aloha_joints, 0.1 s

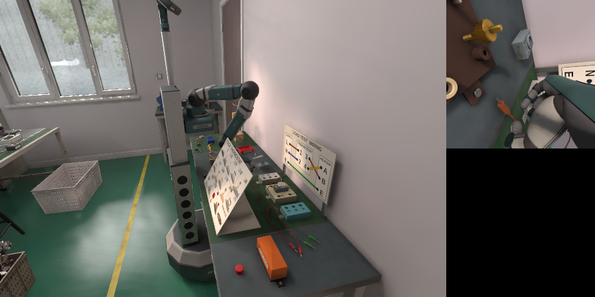R joints 46 74 139 -82 -49, 276 -249 822, -9 -57 -82, 99 -16 0, 14, tips 17 27 106, 18 68 108, 6 44 74. Torso joints 780. Base. Camera -171 -1275 1491, 26 88 -40, 95 -30 -4
[0.808, 1.298, 2.422, -1.438, -0.863, 0.14, 0.017, 0.027, 0.106, 0.018, 0.068, 0.108, 0.006, 0.044, 0.074, 0.780, 0.000, 0.000, 0.000]

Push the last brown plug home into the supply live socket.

[0.793, 1.354, 2.386, -1.459, -0.858, 0.15, 0.017, 0.026, 0.107, 0.018, 0.068, 0.108, 0.006, 0.044, 0.074, 0.780, 0.000, 0.000, 0.000]
